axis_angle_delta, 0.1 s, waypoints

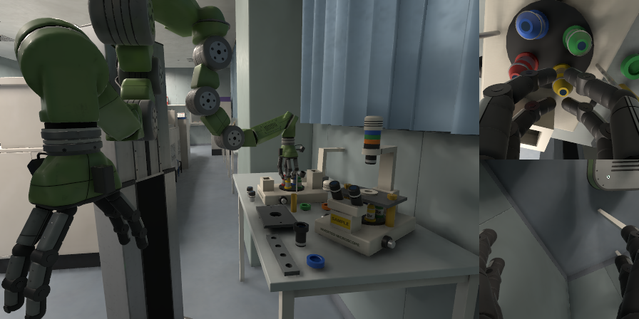R 232 -446 1007, 0 0 -100, 0 100 0, 126, tips 18 -74 147, 18 74 147, -18 74 147, -18 -74 147. L 302 485 914, 0 0 -100, 71 -71 0, 7, tips 19 12 146, 18 -11 146, -18 -11 146, -18 11 146. Base. Camera 530 -648 1195, -38 91 -17, 93 38 -2

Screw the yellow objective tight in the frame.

right position: 0.0 0.0 0.0
left position: 0.0 0.1 0.7; rotation: 0.00 0.00 1.00 41.9; gripper: 1.3; thumb: 0.0 0.2 0.0; index: 0.0 -0.4 0.1; middle: 0.0 -0.4 0.1; ring: 0.0 0.4 0.1
base: 0.0 -0.1 0.0
